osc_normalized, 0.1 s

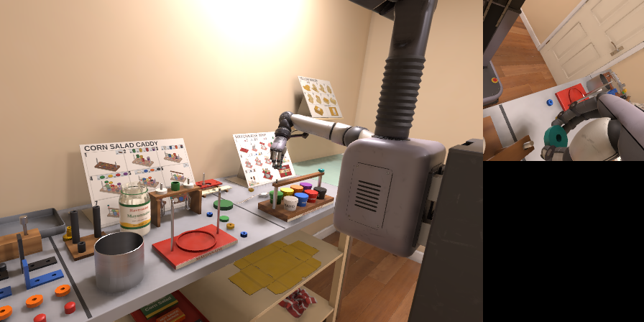R 512 -245 1060, 0 0 -100, -32 95 0, 21, tips 12 22 105, 20 55 106, 5 56 105, -9 37 47. Base. Camera -130 598 1317, 69 -69 -23, -69 -72 6

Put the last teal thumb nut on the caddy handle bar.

[0.000, 0.000, 0.000, 0.000, 0.000, 0.000, 0.85, 0.000, 0.000, 0.000, 0.000, 0.000, 0.000, 0.000, 0.000, 0.000, 0.000, 0.000, 0.000, 0.001, 0.012, 0.001]
